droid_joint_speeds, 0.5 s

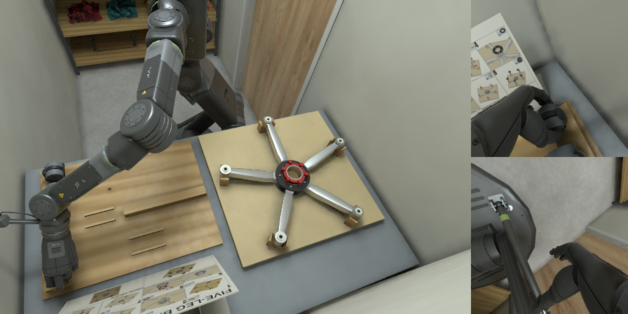R joints -21 5 -3 56 6 -65 60, -42 -210 488, -65 53 -54, 3 -69 -72, 96, tips 15 -12 123, 21 106 124, 4 106 125, -12 107 122, -28 104 102. L joints 84 89 -118 72 54 -53 118, 295 781 892, 23 7 -97, 28 -96 0, 47, tips 15 -15 124, 24 -76 125, 6 -77 125, -10 -41 66, -21 -39 60. Torso joints 364. Base. Camera -81 978 1776, -12 -53 -84, -99 6 11

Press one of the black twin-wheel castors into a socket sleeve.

[0.00, 0.00, 0.00, 0.00, 0.00, 0.00, 0.00, 0.00, 0.000, 0.000, 0.000, 0.000, 0.000, 0.000, 0.000, 0.000, 0.000, 0.000, 0.000, 0.000, 0.000, 0.000, 0.000, 0.10, 0.12, 0.15, 0.12, -0.04, -0.19, -0.15, 0.70, 0.005, -0.050, -0.017, -0.003, 0.029, -0.009, -0.002, 0.028, -0.010, 0.000, 0.000, -0.007, 0.001, 0.000, -0.009, 0.000, 0.000, 0.000, 0.000]
